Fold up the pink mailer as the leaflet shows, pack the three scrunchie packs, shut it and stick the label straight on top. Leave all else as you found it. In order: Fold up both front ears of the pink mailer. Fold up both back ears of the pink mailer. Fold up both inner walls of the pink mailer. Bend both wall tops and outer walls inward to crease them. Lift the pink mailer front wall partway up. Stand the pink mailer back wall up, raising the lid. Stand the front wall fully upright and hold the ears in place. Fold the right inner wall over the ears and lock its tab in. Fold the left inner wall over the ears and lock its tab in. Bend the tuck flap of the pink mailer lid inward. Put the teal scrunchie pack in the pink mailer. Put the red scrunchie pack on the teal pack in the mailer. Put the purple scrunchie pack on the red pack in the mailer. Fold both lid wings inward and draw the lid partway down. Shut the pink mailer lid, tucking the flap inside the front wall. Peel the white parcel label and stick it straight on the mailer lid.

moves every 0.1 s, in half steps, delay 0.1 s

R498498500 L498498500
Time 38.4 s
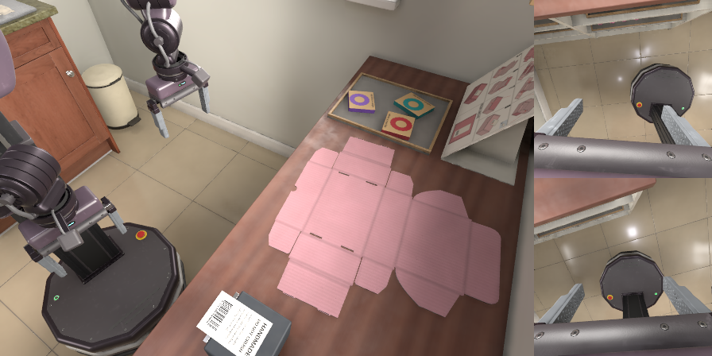C550 R418637320500600500431500427110e334615322 L453623395500600500431500428110e443510455

R498494500 L498494500
R496484500e502484500 L496482500e502486500
R496468500e500466500 L496468500e502470500
R496456500e502458500 L496456500e500460500
R496448500e506458500 L496446500e496454500
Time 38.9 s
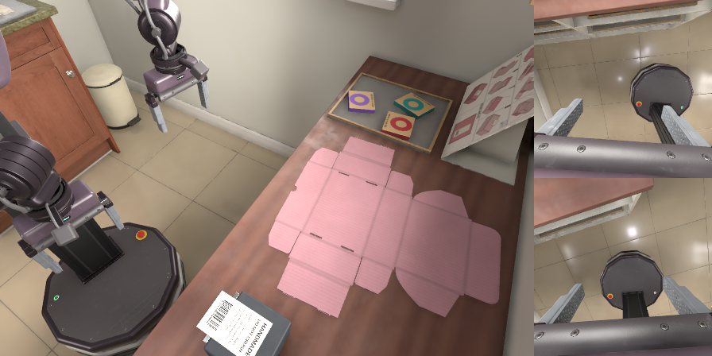C550 R418630320500600500431500427110e334609322 L453616395500600500431500428110e442504455

R498452500e506458500 L498450500e498456500
R498456500e504458500 L498458500e500460500
R498460500e502460500 L498462500e502464500
R498460500e502460500 L498458500e502462500
R498460500e502460500 L496458500e502462500
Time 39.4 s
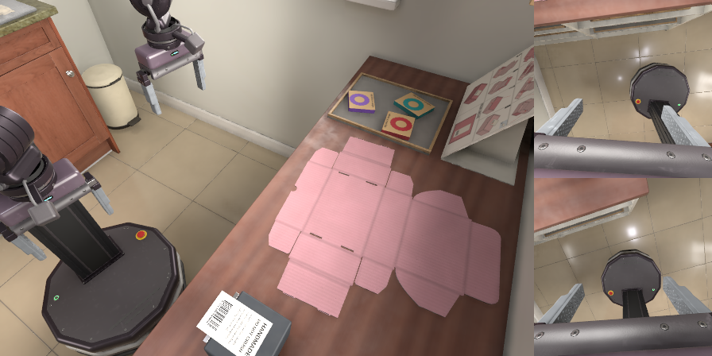C550 R418619320500600500431500427110e335600322 L453605395500600500431500428110e442494455

R496460500e502460500 L496460500e502462500
R496460500e502460500 L496462500e502464500
R496468500e500460500 L496468502e506470500
R498482500e498470500 L498480500e510482498
L498494500
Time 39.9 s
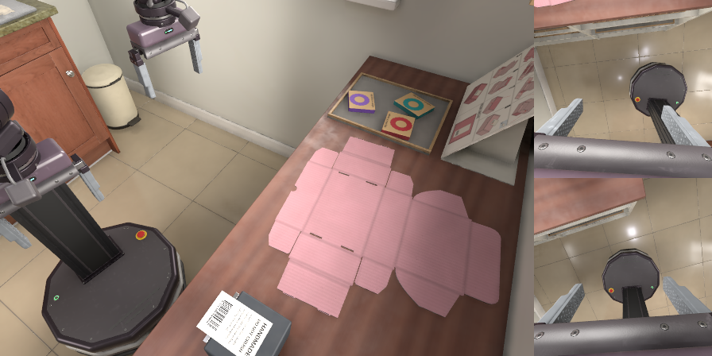C550 R418609320500600500431500427110e334589322 L453595395500600500431500428110e442483455

hold
hold
hold
hold
R496498498
R498502492496500498500
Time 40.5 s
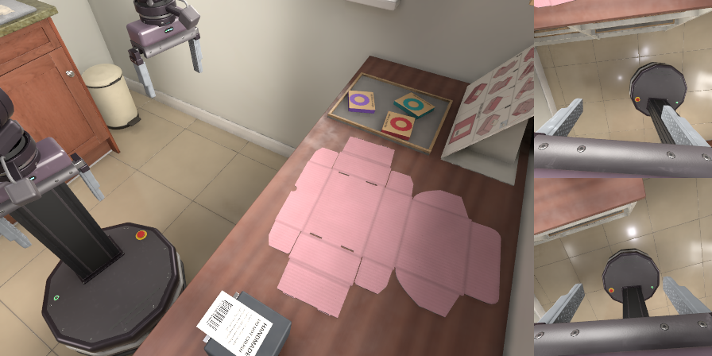C550 R418609320500600500431500427110e334587322 L453595395500600500431500428110e443483455

R501508480490502494500
R501512466484504491500e485500473
R504516454478504487500e481500465
R504520444477502483500e474498453
R504522438475502481500e468496443
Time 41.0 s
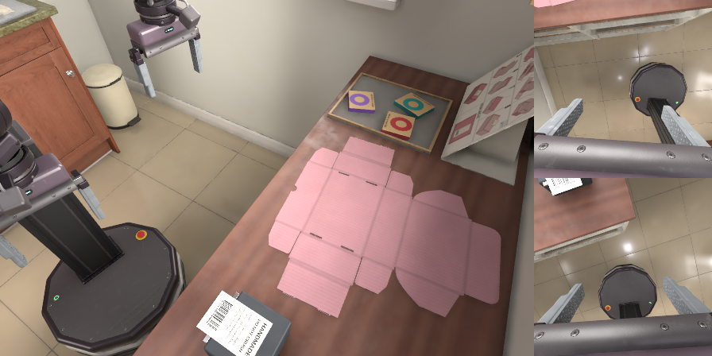C550 R420613311507599486429495430110e330587316 L453595395500600500431500428110e443483455

R502522434473500479500e462492437
R498524434475498477500e456486430
R492526438481494477500e451478426
R484528443487492480500e449470426
R472532449493490482500e447464428
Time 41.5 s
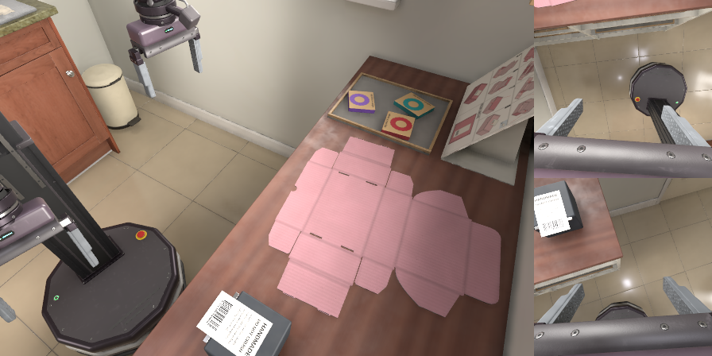C550 R420620294527590465430494429110e319584297 L453595395500600500431500428110e443483455

R458536456499490486500e444458430
R445540462504492492500e446452436
R433540466508492498500e448448444
R419540469512494504500e450446450
R411536473516498509500e455448458
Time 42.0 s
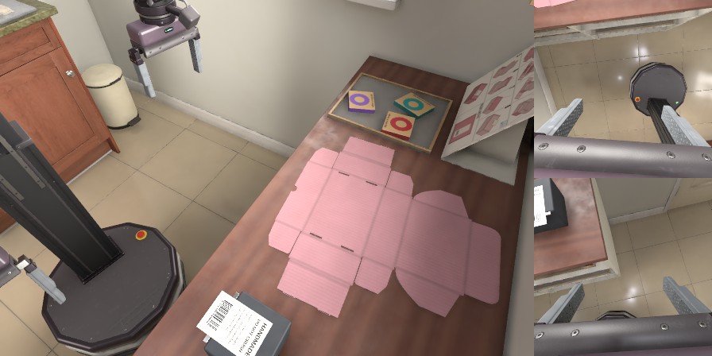C550 R403632281537588471436501423110e300568275 L453595395500600500431500428110e443482455

R407532477518502513500e459450467
R411524479515504515500e467454473
R417518483513506514500e473458479
R430514485512506512500e479466485
R446508490508506510500e486476490 L498498502
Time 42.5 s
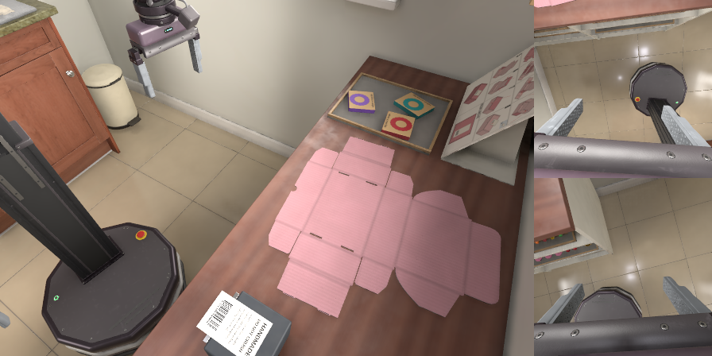C550 R382638276525595482433504426110e291557268 L453595395500600500431500428110e443482455

R464504495506504506500e492486494
R484500497502502504500e498494496
hold
R498500500500500500500
hold
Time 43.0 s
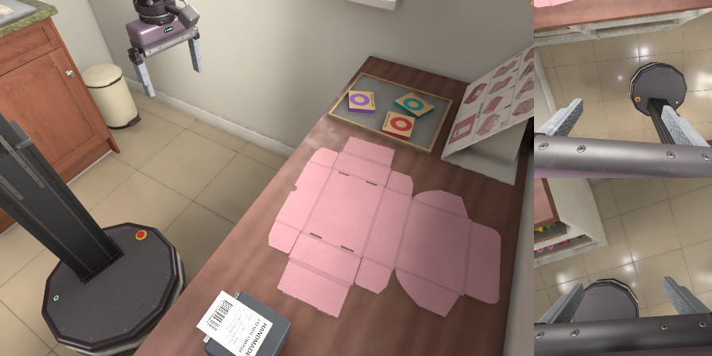C550 R376639275521597484431503428110e289552267 L453595395500600500431500428110e443482455

hold
L498500500
L500504496498500498500
L506510490494498498500e506522506
L511518484492496498500e510538512
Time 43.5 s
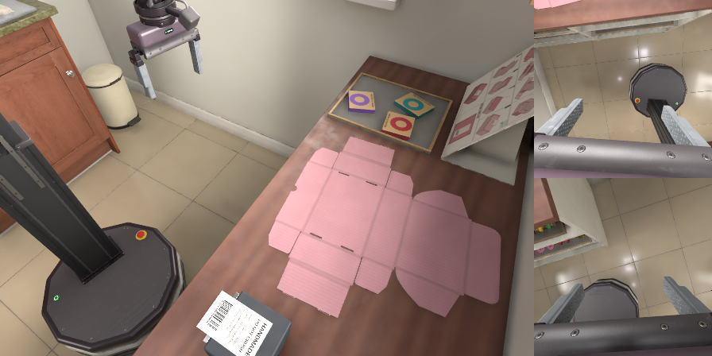C550 R375639275521597485431503428110e288552267 L454596394500600499431499427110e443483455

R500498502 L515526477490496496500e514552512
L517534471488496494500e516562513
L517540465486494494500e516574513
L513548460488494494500e520584505
L512554454488494494500e518592501
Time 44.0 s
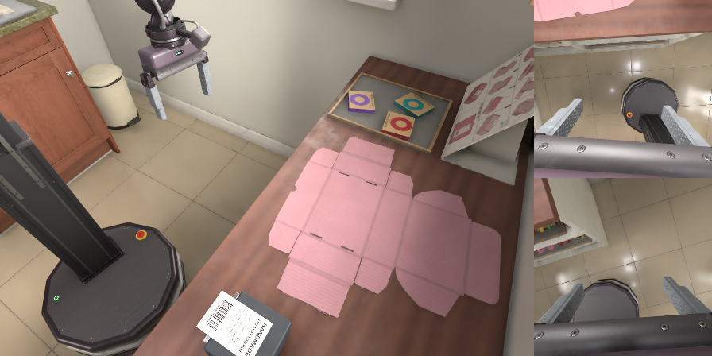C550 R376639275521597485431503428110e289553267 L459607385506599487435494424110e448502458

L506558450490494494500
L498560446492496494500
L490564444492498494500
L484562441494500494500e509592468
L476556441498502494500e511584460
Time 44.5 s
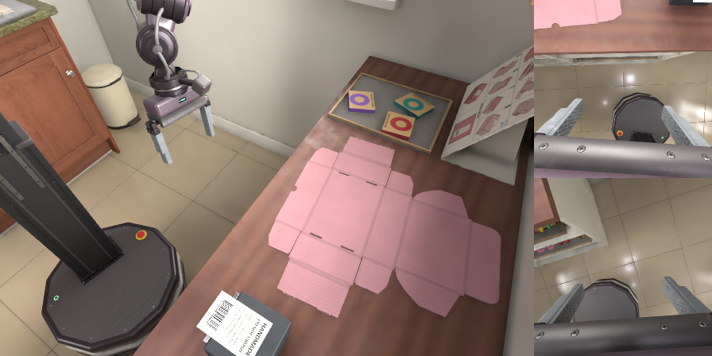C550 R376639275521597485431503428110e288553267 L459623371511597480437491423110e451524455

L472550441498504494500
L468544445500506494500
L468536451500506494500e502560456
L472528457500506494500
L477522467500506496500
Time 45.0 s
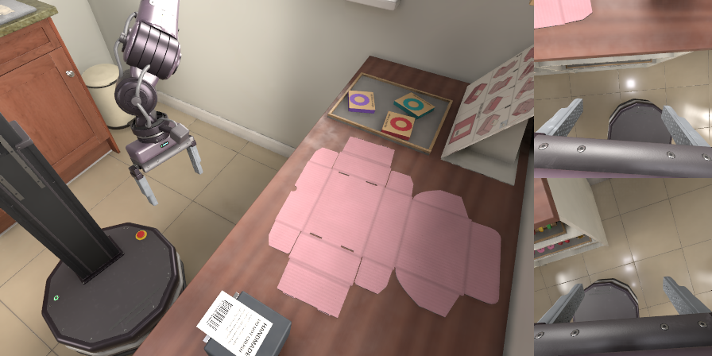C550 R376639275521597485431503428110e288553267 L451637354515597480433495426110e452548441

L481514475500504498500
L487508486500502498500
hold
hold
hold
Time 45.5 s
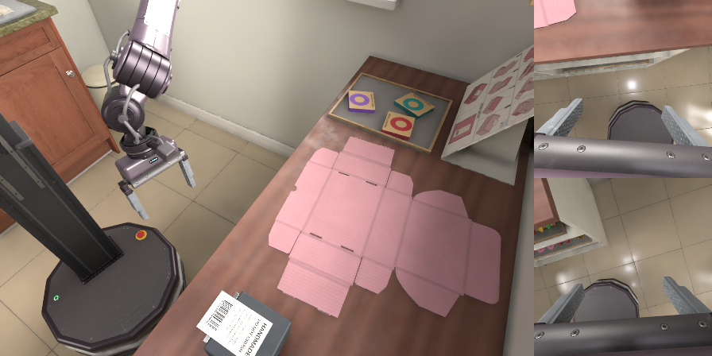C550 R376639275521597485431504428110e288553267 L448639350516597480431496428110e451552438

hold
hold
L498498502
hold
L498498502
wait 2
B500501500
B502505502
B504513504
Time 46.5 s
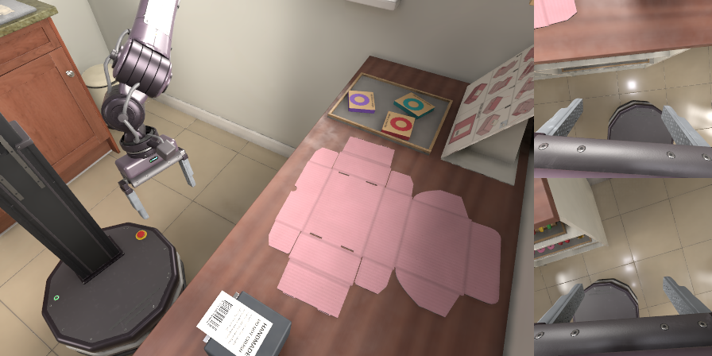C550 R376639275521597485431504428110e289553267 L448639351516597480431496428110e451552438

B507522506
B509530508
B512536511
B514543513
B515548515
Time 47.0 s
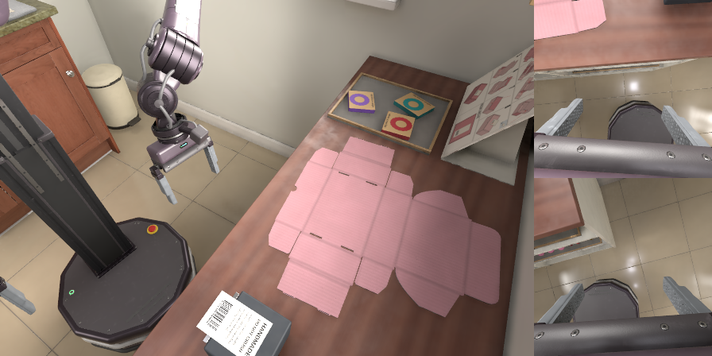C550 R393639284522597485433504426110e304553272 L463639362517597480433496425110e462552448

B516553516
B517556517
B518559517
B519561518
B519561518
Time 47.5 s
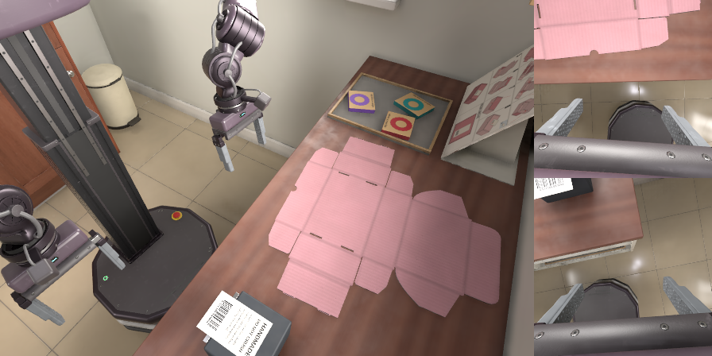C550 R427639304522597487438504421110e337553286 L492639386518597481438496421110e484552471

B519561518
B518559518
B517556517
B516552515
B515547514
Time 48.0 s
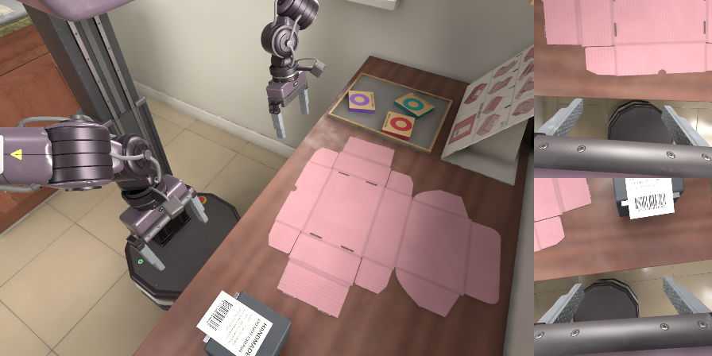C550 R462639327523597488444503417110e374553303 L521639414519597482444496417110e508552498

B513541513
B511535511
B509528508
B507521506
B504513504
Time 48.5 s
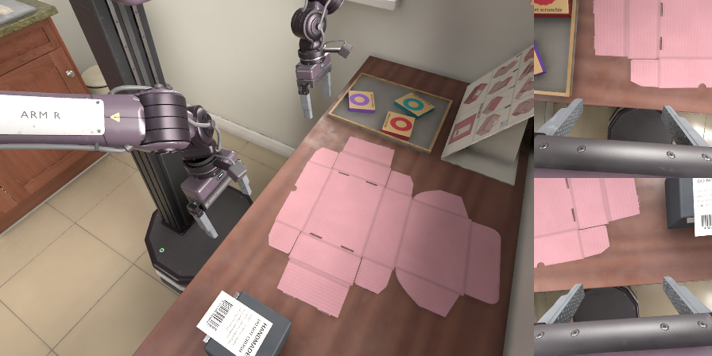C550 R484639344523597489447503415110e400552317 L538639433520597483448496415110e523552519

hold
hold
hold
hold
hold
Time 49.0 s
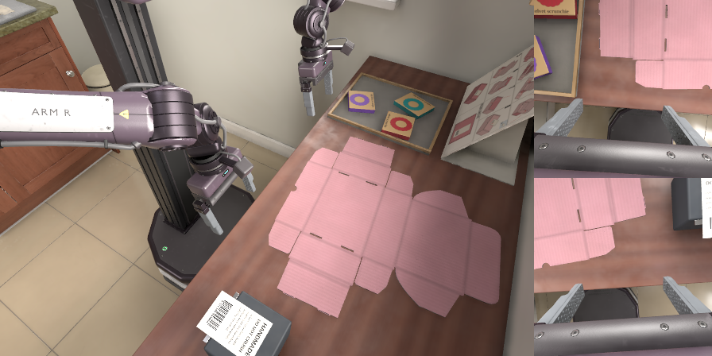C550 R484639344524597489448504415110e401552318 L538639433520597483448496415110e524552520

hold
E492501
E469505
E436511
L496498499 E404517
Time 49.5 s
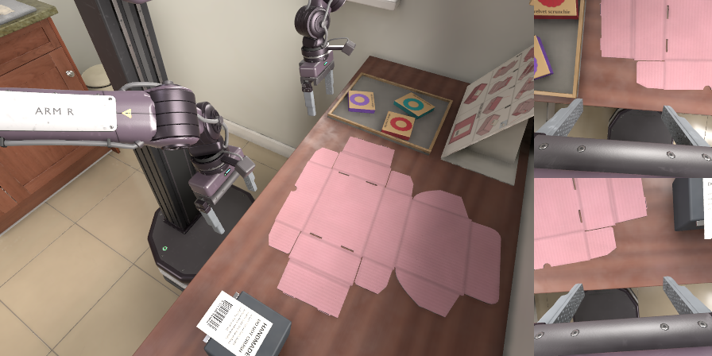C550 R485639344524597489448503415110e401553318 L539639434520597483448496415110e524552520

E383521
E378522
E389520
E416515
hold
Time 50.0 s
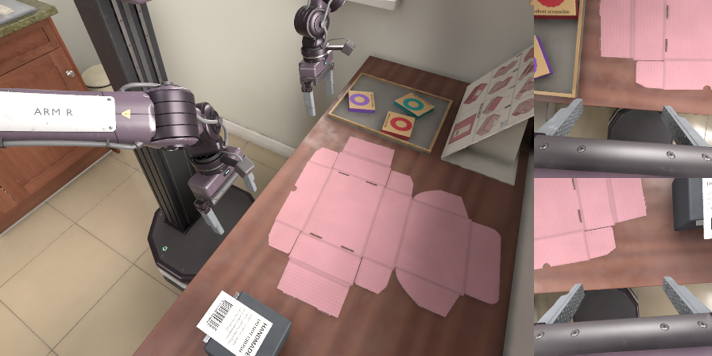C550 R485639344524597489448503415110e401553318 L539639433520597483448496415110e524552520

hold
hold
hold
hold
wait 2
R521514485500496500460 L509522495500498500460
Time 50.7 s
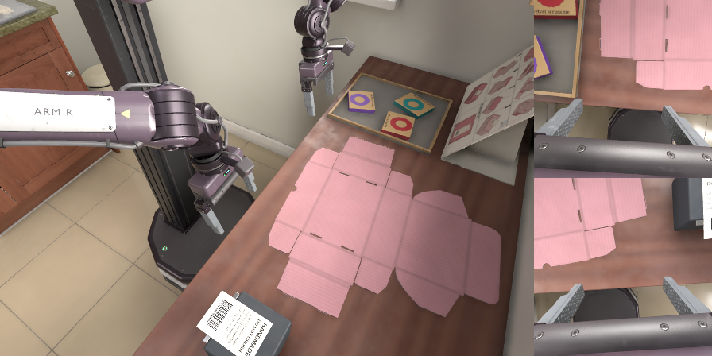C550 R484639344524597489448503415110e401553318 L539639433520597483448496415110e524552520

R546530467500494500460 L519544486500496500460
R559534462500494500460 L524550481500496500460
R557534463500492500500 L524550481500494500500
R550536467499494498500 L523550484500494500500
R542542472499496498460 L521548485499496498460
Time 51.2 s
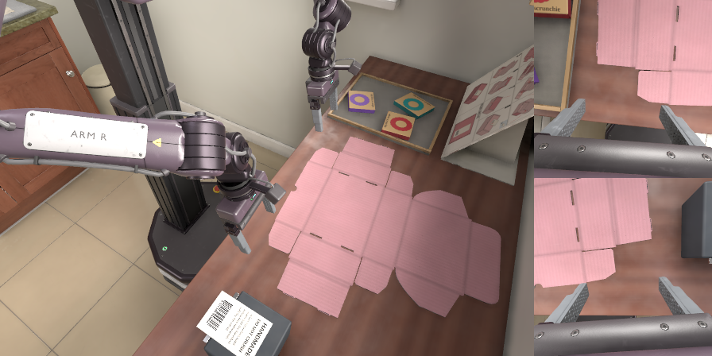C550 R499649334524597491453503412083e411559320 L546653428520597485452496412089e523559513

R528550481499496498460 L518546484499496498460
R517558490499496498460 L516548483500496500460
R510566501500498500460 L512550481500496500460
R507568508500500500460e530522519 L507548481499498498460
R501554509 L503542489499498498469
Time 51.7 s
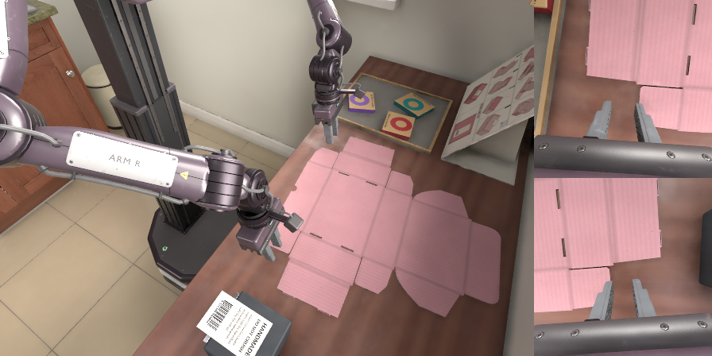C550 R505666332524597492455504411011e419565325 L550667423521597485455496411017e522566504

R499534503 L499532498e501508478
R497518502 L497518502500500500500
hold
hold
R500508507 L491510494
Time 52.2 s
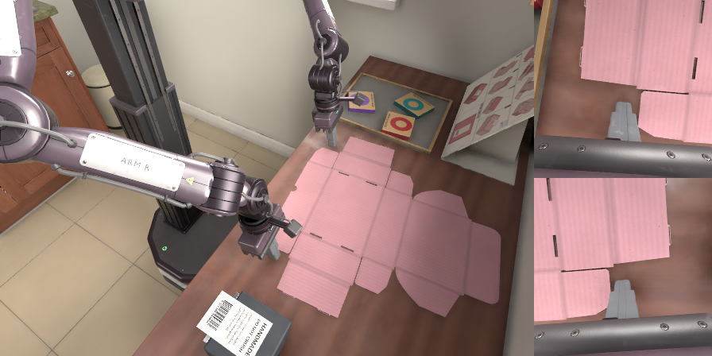C550 R505669332525596491455503411000e421566327 L551669423523596485456497410000e523567501

R502502515 L488504488
R505500520 L484504482
R507500524 L483502475
R506498517
R499498510 L487500487
